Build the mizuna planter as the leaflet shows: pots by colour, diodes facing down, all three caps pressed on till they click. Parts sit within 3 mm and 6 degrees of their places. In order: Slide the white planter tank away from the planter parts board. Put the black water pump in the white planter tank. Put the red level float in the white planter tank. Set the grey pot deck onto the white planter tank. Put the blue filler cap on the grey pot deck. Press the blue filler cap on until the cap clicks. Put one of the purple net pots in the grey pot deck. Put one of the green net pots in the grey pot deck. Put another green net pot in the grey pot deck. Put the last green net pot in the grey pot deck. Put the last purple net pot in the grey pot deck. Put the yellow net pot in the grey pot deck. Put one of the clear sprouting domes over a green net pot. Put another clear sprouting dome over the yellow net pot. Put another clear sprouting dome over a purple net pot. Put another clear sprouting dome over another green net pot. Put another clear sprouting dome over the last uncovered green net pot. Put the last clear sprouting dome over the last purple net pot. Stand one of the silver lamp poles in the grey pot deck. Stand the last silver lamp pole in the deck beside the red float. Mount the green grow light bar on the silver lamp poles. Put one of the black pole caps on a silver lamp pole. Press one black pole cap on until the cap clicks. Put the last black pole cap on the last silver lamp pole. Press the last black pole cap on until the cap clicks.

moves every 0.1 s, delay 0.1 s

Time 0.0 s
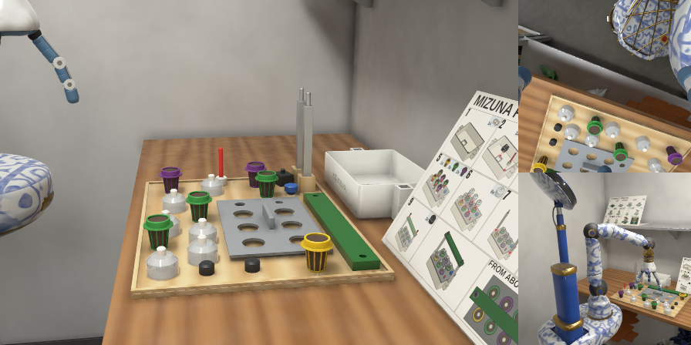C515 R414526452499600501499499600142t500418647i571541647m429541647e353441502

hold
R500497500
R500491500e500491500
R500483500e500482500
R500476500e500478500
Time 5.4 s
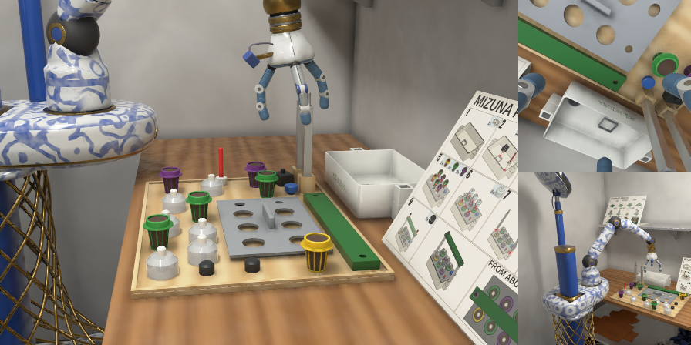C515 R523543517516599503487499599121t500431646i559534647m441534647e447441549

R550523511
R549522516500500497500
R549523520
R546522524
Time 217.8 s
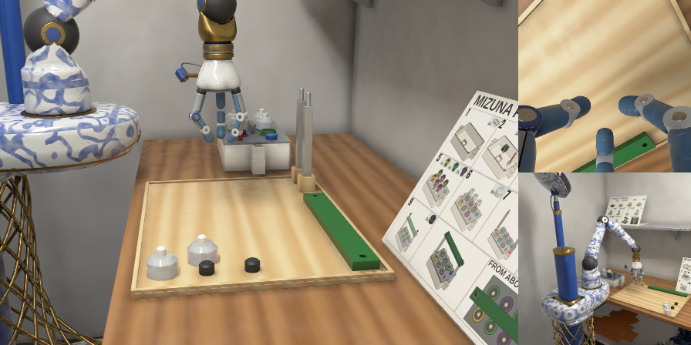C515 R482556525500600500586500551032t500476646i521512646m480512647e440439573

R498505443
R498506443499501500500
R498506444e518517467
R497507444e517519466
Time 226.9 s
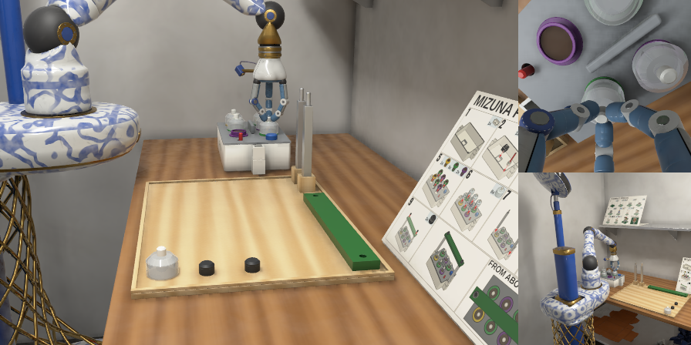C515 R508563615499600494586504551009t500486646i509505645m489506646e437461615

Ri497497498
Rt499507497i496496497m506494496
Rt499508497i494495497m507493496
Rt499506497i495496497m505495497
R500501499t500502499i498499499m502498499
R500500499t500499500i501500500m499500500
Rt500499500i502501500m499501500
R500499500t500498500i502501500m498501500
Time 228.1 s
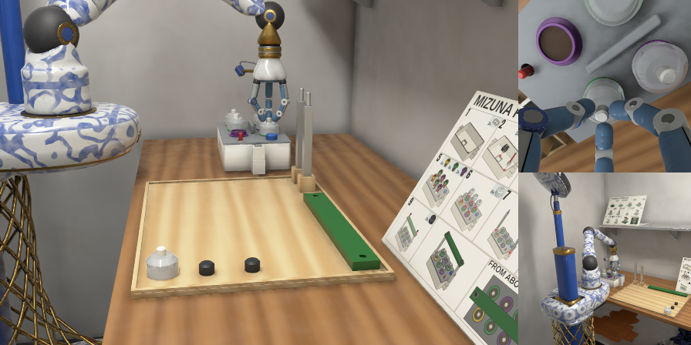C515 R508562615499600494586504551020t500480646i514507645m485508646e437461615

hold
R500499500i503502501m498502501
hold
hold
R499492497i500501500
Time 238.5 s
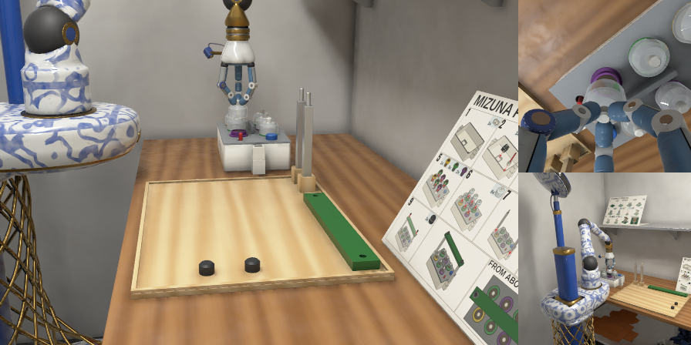C515 R488551612499600499586501551009t500487646i511506645m489506646e421444608

hold
hold
R501507500499500500500
R501514500498500500500
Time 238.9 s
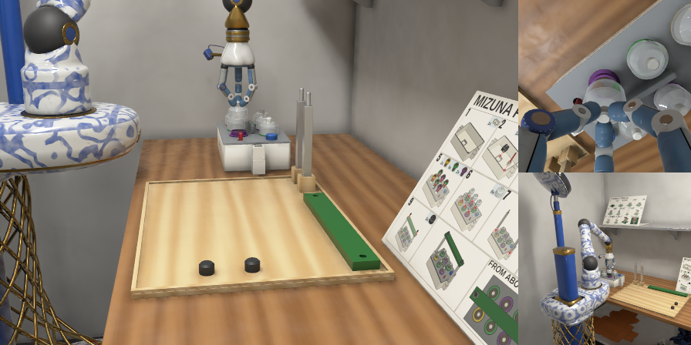C515 R488552612499600500586501551009t500487646i511506645m489506646e421444608

R501518500497500499500i495496497m508492494
R500518500497500499500
R500515500
R500512499e503508507
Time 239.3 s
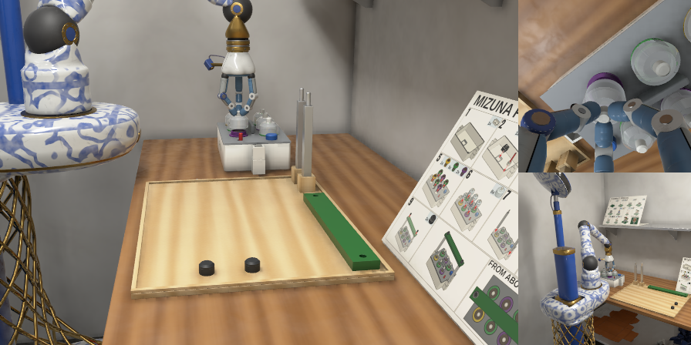C515 R488559612500600496586502551009t500487646i511506645m489505645e423448611

R500509499e502506506
R500506500e502504503
R500503500e501501501
hold
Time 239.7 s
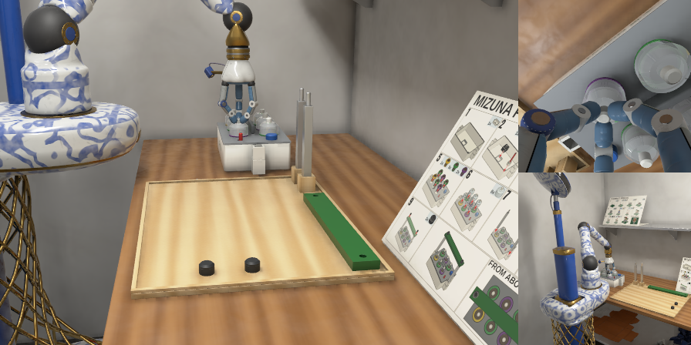C515 R488563612500600495586502551009t500487645i511506645m489505645e424450614

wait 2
R500501500t500504499i498498499m504496498
R500500500t500499500i500499500m501500500
R500499500i501500500m499500500
Rt500498500i501501500m499501500
R500498500t500498500i502501500m498501500
R500497500t500498500i503502500m497501500
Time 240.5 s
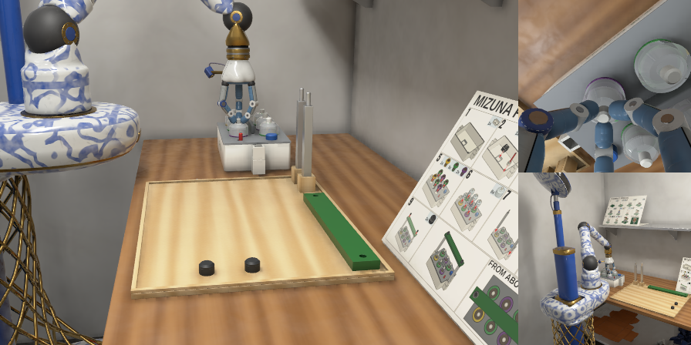C515 R488563612500600496586502551013t500485646i513506645m488506646e424450614

R500496500t500493500i507504501m493504500
R500496500t500493500i506504501m493504500
Ri505504501m494504501
Rt500497501i503502501
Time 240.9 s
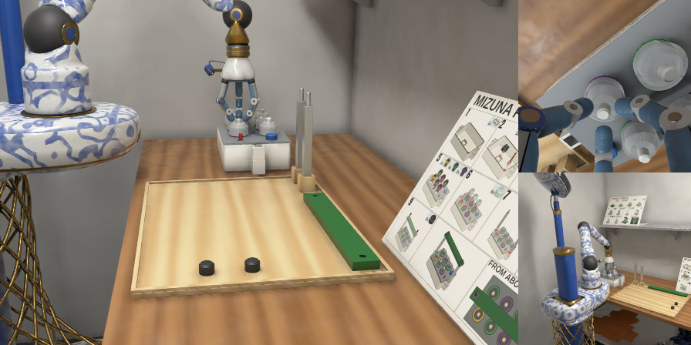C515 R488561612500600496586502551027t500478646i518510646m482510646e424449613

Rm498502501
Ri501501500
R500498499t500497500i503502500m498502500
R500490499t500494500i506504500m494503500
R501481497500501500500m495503500
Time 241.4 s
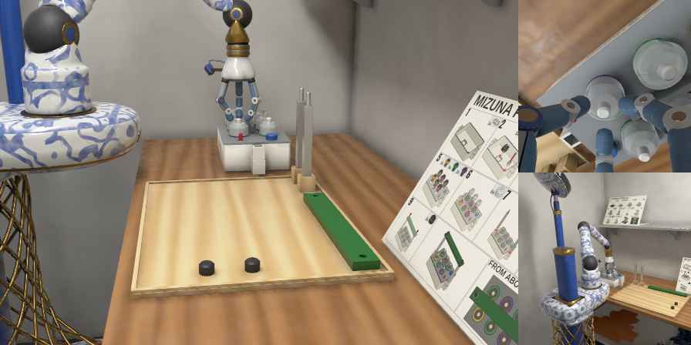C515 R488561612500600496586502551034t500475647i521512646m479512647e423449613

R506472491501502499500t500496500
R512465482501504499500
R517464472502506499500
R522466465503507498500
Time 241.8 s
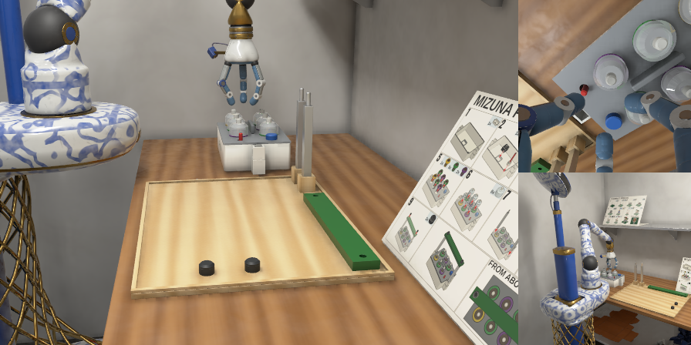C515 R492548607501600497588500547044t500470647i526515647m474515647e421444608

R525470460503507497500e510492481
R527474457503508497500e513496483
R528477456503509498500e517499482
R528480454504509498500e520501481
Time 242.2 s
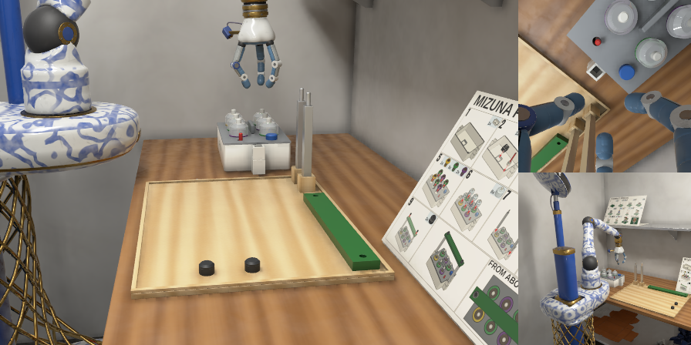C515 R503536590505600502593495536044t500470647i526515647m474515647e425440599

R529483454504508497500
R529486454504508497500
R529489453503508498500
R529492452503507498500
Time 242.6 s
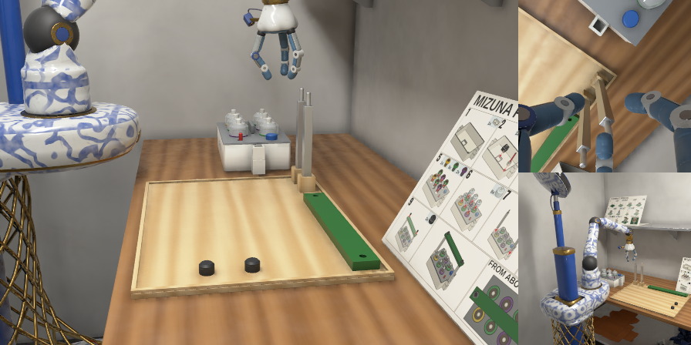C515 R515529570508599507597490524044t500470647i526515647m474515647e435441591

R528498456503506498500
R524505461503505498500e527516482
R517512473502504498500
R510515485
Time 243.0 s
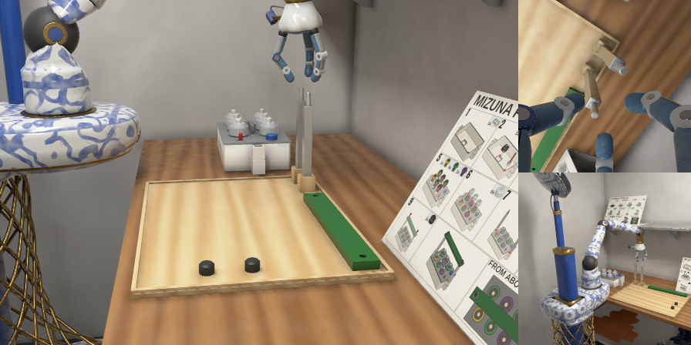C515 R527529552511599511598488515044t500470647i526515647m474515647e447447581

R504510494
hold
hold
hold
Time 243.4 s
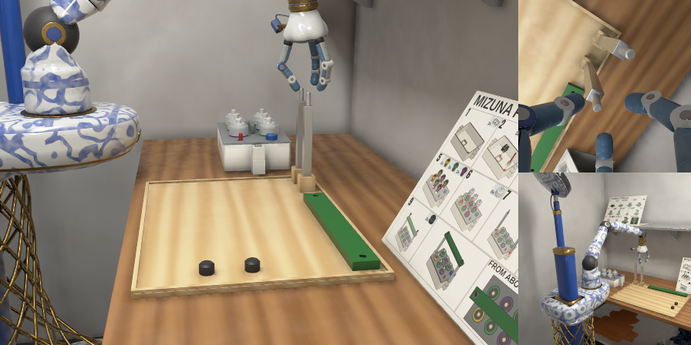C515 R528533550512599511598487514044t500470647i526515647m474515647e451450579

hold
R499506498
R498514497
R499522498500501500500
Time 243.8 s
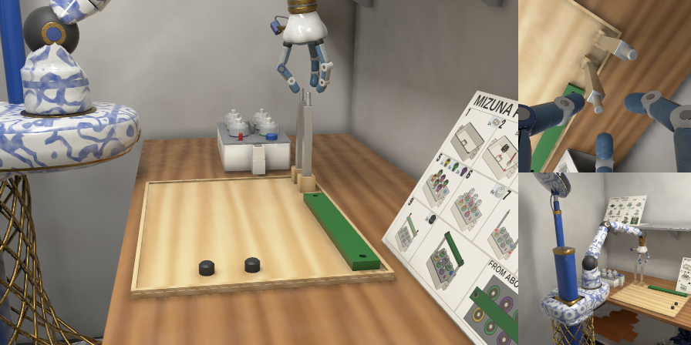C515 R528534549512599511598487514044t500470647i526515647m474515647e451450579

R500527499
R500528499500501499500
R500527499
R499522500
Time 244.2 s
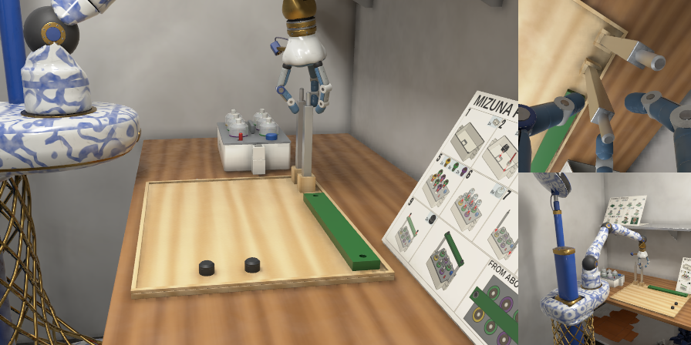C515 R528546549512599511598486513044t500470647i526515647m474515647e454453579

R500517501
R500512500
R500508499e503505503
R500504500
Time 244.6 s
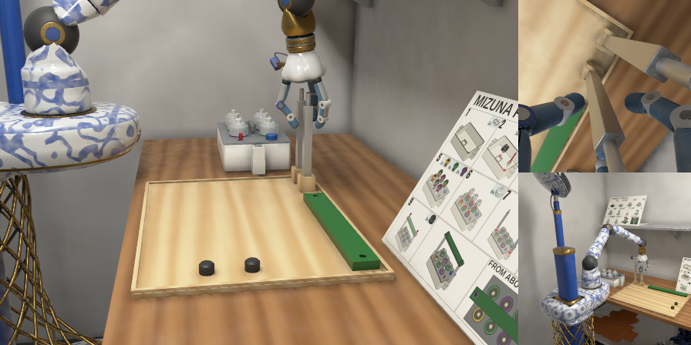C515 R528553549513599511598486513044t500470647i526515647m474515647e456456579

hold
hold
hold
Rt500505500i496497500m505497500
hold
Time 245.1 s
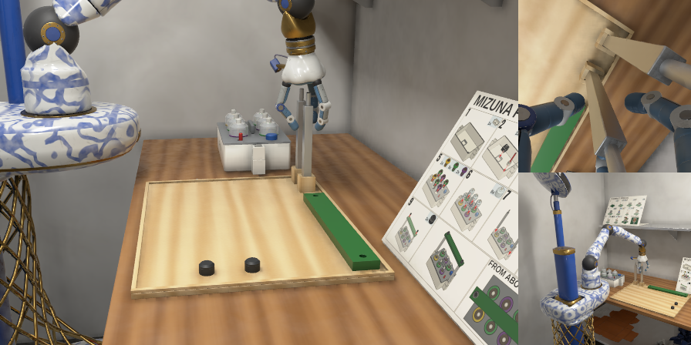C515 R528553549513599511598486513044t500470647i526515647m474515647e457457580

Rt500505500i496497500
Rt500505500i495498500m505497500
Rt500505500i495498500m505497500
Rt500505500i495498500m505497500
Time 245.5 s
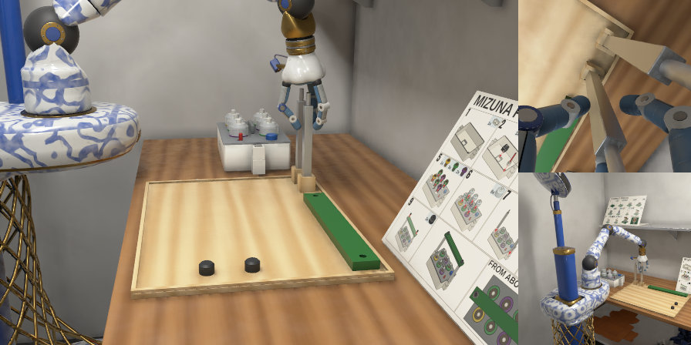C515 R528553549513599511598486513032t500476647i521512647m480512647e457457580

Rt500505500i496497500m505497500
Rt500505500i496497500m505497500
Rt500505500i496497500m505497500
Ri495497500m503498500
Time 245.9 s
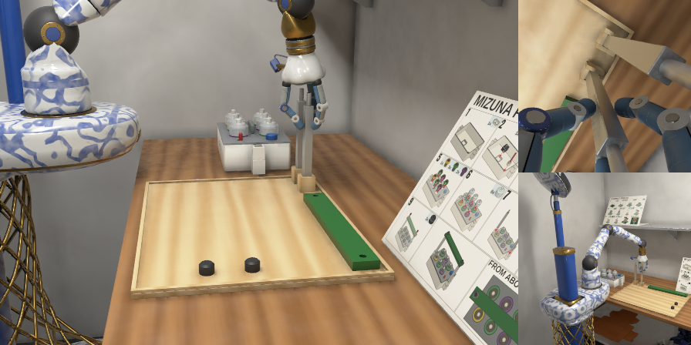C515 R528553549513599511598486513020t500482647i517510647m485509647e457457580

Rt500505497i493496496m507496496
Rt500510495i487492492m514492492
Rt500514492i482490488m519489487
Rm518490489
Ri483491490m518491489
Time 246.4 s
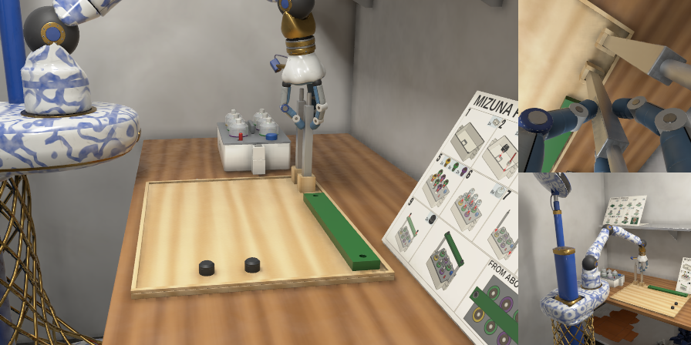C515 R528553549513599511598486513016t500484646i515508646m486507646e457457580

hold
Rt500512494
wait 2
R500492499
R500483499
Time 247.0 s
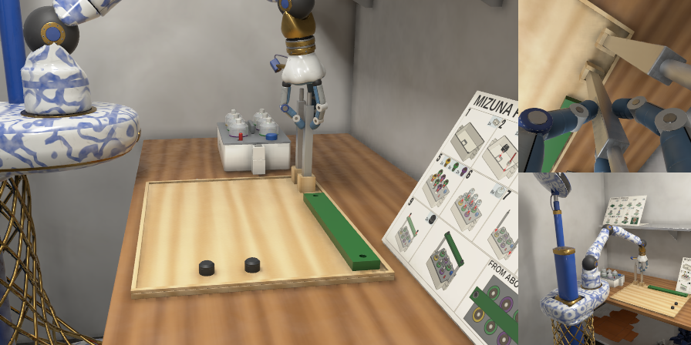C515 R528553549513599511598486513016t500484646i515508646m487507646e457457580

R499472500
R496465502
R482467509
R467473518
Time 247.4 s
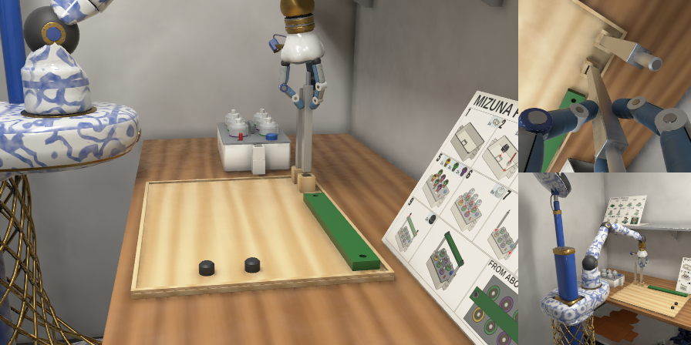C515 R527541549513599511598486513016t500484646i515508646m487507646e453452579

R464478530500501501500e462474517
R469481540e463480519
R476484547e466484517
R479486550501500502500e469487515
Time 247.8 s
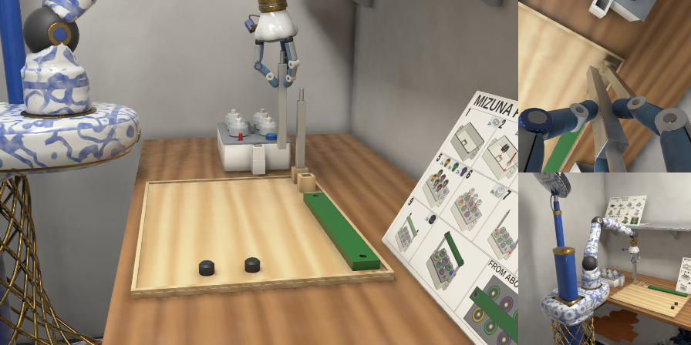C515 R513532563513599510598486512016t500484646i515508646m487507646e437441586

R481488551i482492490m518492489e472490514
R484489552e475493513
R485489553501500501500e477495513
R487490553
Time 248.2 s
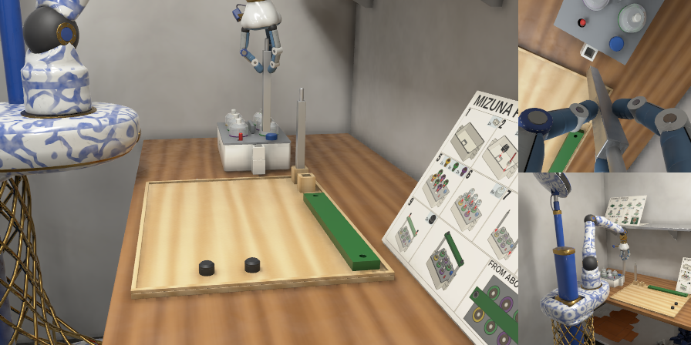C515 R505526585512599511598487512016t500485646i515508646m487507646e424436592

R488491554501501501500
R489492554
R489493554501500501500
R490494554502500501500e491507518
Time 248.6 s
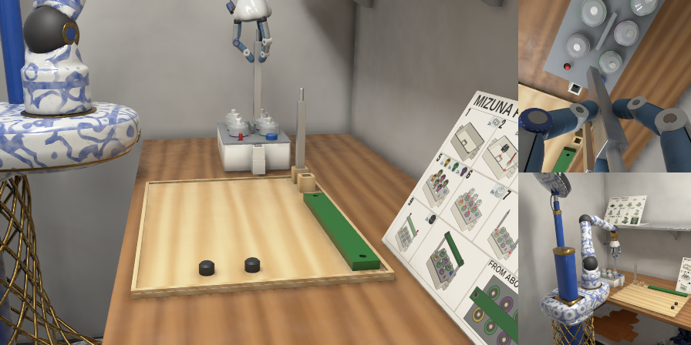C515 R500523608511599511599487510016t500485646i515508646m487507646e416435597

R491495554
R491496554501500501500
R492497554
R493498554
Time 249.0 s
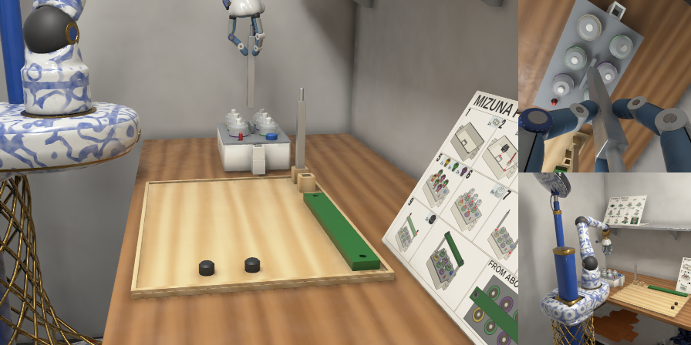C515 R496521632510599512599489510016t500485646i515508646m487507646e413439605

R493500554501500500500e499517522
R493503553502501500500e501519523
R494506545e503517519
R496509534e504514515
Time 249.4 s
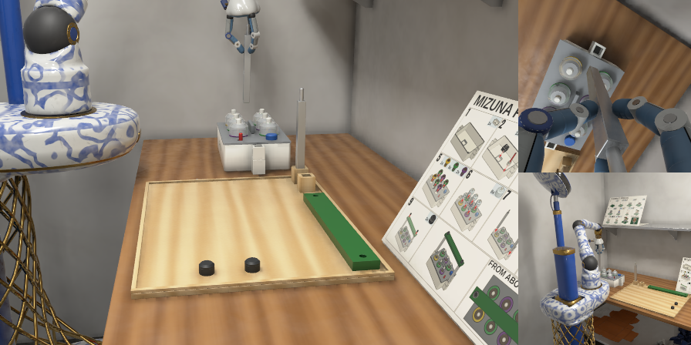C515 R493522655510599513599489509016t500485646i515508646m487507646e413446615

R498511521
R499511512
R500507505
hold
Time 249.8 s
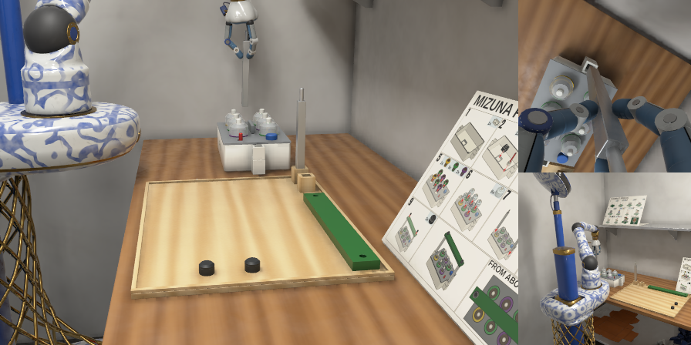C515 R492526663510599513599489509016t500485646i515508646m487507646e414451620

hold
hold
R500499500i482492490m519493490
R499500500
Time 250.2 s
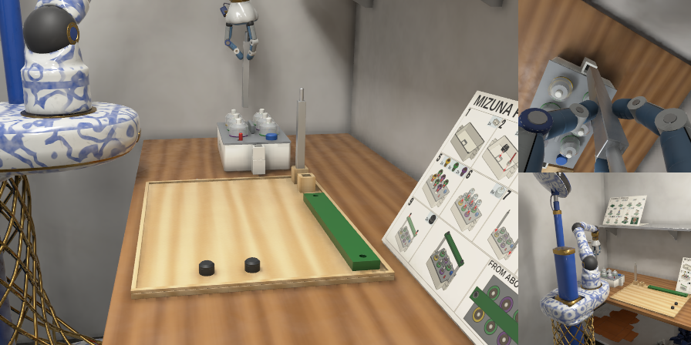C515 R492526663510599514599489509016t500485646i515508646m487507646e414451620

R497504499499501499500
R496508499497503498500
R496510499497503498500
R497511500498502498500
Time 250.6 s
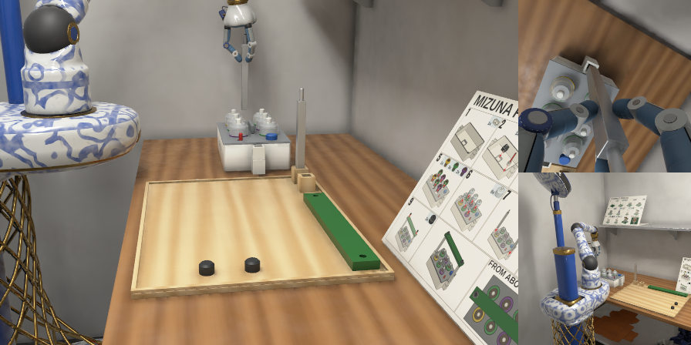C515 R491529663512599511599487507016t500485646i515508646m487508646e412452621

R499510500499501498500
R500508500499501499500
hold
hold
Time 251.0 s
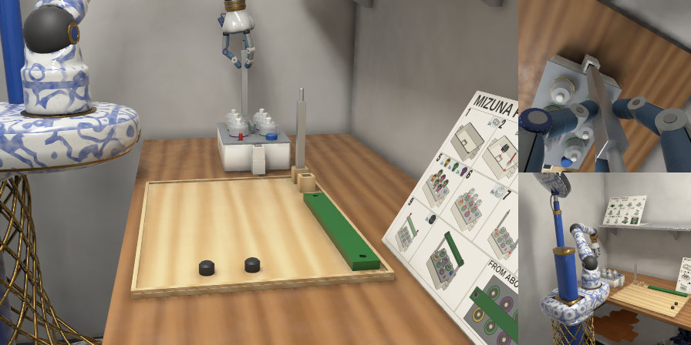C515 R491533663514599509599485505016t500485646i515508646m487508646e411453622

hold
R499502499
R499505499
R499506500
R500506500501501500500
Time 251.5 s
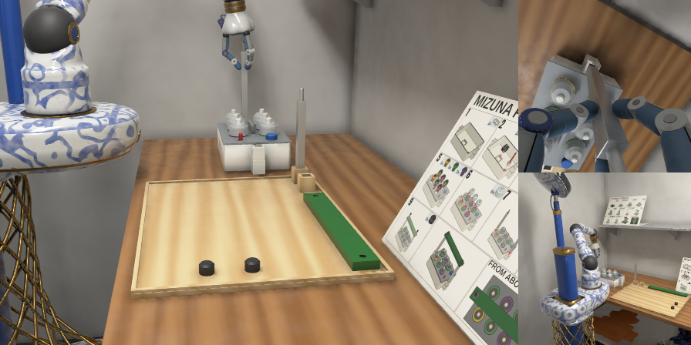C515 R491534663514599509599485505016t500485646i515508646m487508646e410453623

R500506500
R500505499
R500505500
R500506500t500511495i481493490m519493489
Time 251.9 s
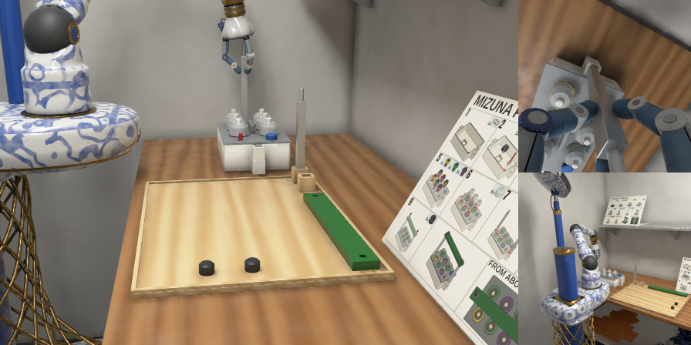C515 R491537663514599510599485504016t500485646i515508646m487508646e411454623

R500505500
R500504499
R500505499
hold
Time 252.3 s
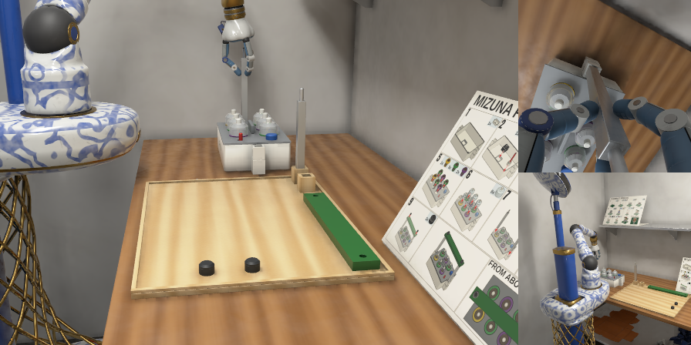C515 R491538663515598510599485504016t500485645i515509646m487508646e411454623

hold
R500500500
R500495500
R500488500
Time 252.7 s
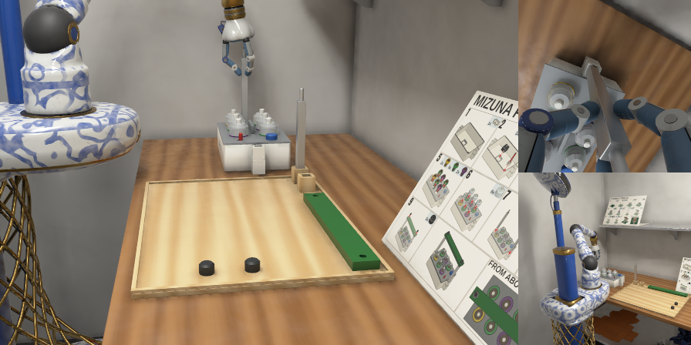C515 R491538663515598510599485504016t500486645i515509646m487509646e411454623

R499482499e497497498
R499478499
R499476500
R500478499t500509496i480492489
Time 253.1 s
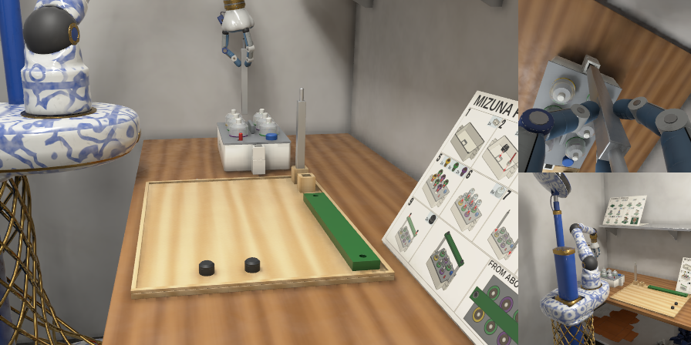C515 R491530662514598510599485504016t500486645i515509646m487509646e410452622

R500484499
R500491500
hold
hold
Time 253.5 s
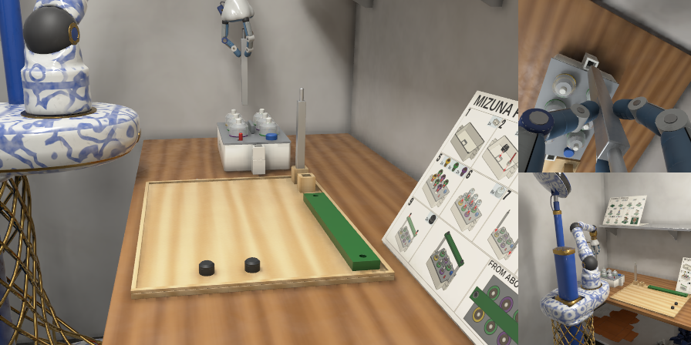C515 R491524662514598510599485504016t500486646i515509646m487508646e410450620

hold
R500506500499500500500
R500512501498500500500
R500515501
R500515500499500500500
